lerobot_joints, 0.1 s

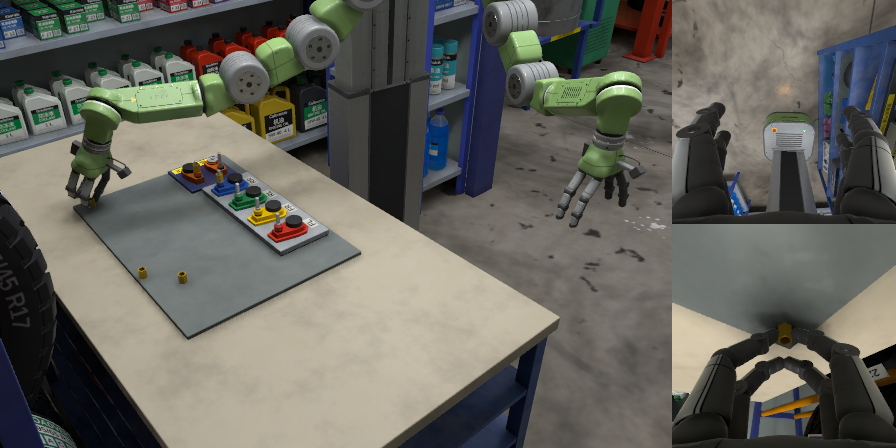R joints 100 42 16 34 140 86 103, -98 -842 37, -30 -28 -91, 69 -73 0, 10, tips 19 -11 146, 18 15 146, -18 6 144, -18 -6 143. L joints -15 40 1 73 119 149 -136, 601 57 76, 0 0 -100, 0 -100 0, 126, tips 18 74 147, 18 -74 147, -18 -74 147, -18 74 147. Torso joints 750. Base. Camera 1335 -1005 826, -72 42 -55, 51 86 -1
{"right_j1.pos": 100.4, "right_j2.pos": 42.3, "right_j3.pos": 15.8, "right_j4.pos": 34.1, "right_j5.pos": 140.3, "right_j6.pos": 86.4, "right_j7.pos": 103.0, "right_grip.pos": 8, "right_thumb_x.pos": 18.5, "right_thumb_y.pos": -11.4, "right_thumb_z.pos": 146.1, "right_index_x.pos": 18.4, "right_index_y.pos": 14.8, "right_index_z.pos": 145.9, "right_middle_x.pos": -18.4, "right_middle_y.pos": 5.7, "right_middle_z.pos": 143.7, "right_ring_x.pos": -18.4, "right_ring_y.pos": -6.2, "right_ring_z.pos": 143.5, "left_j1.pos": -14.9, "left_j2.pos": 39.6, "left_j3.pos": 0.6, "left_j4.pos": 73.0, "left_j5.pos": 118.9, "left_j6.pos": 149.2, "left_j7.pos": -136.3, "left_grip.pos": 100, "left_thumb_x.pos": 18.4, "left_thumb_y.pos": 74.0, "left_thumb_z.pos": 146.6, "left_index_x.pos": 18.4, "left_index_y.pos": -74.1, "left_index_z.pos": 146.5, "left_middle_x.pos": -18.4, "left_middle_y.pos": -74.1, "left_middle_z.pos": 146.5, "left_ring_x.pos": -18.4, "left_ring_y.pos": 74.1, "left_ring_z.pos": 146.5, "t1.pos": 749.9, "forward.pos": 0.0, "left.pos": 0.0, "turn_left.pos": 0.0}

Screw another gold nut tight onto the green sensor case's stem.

{"right_j1.pos": 100.7, "right_j2.pos": 30.7, "right_j3.pos": 25.5, "right_j4.pos": 42.8, "right_j5.pos": 141.7, "right_j6.pos": 92.4, "right_j7.pos": 89.4, "right_grip.pos": 0, "right_thumb_x.pos": 18.5, "right_thumb_y.pos": 0.3, "right_thumb_z.pos": 141.3, "right_index_x.pos": 18.4, "right_index_y.pos": -2.6, "right_index_z.pos": 139.0, "right_middle_x.pos": -18.4, "right_middle_y.pos": -3.9, "right_middle_z.pos": 139.0, "right_ring_x.pos": -18.4, "right_ring_y.pos": 3.6, "right_ring_z.pos": 138.8, "left_j1.pos": -14.8, "left_j2.pos": 39.6, "left_j3.pos": 0.6, "left_j4.pos": 73.0, "left_j5.pos": 118.9, "left_j6.pos": 149.2, "left_j7.pos": -136.3, "left_grip.pos": 100, "left_thumb_x.pos": 18.4, "left_thumb_y.pos": 74.0, "left_thumb_z.pos": 146.6, "left_index_x.pos": 18.4, "left_index_y.pos": -74.1, "left_index_z.pos": 146.5, "left_middle_x.pos": -18.4, "left_middle_y.pos": -74.1, "left_middle_z.pos": 146.5, "left_ring_x.pos": -18.4, "left_ring_y.pos": 74.1, "left_ring_z.pos": 146.5, "t1.pos": 749.9, "forward.pos": 0.0, "left.pos": 0.1, "turn_left.pos": 0.0}
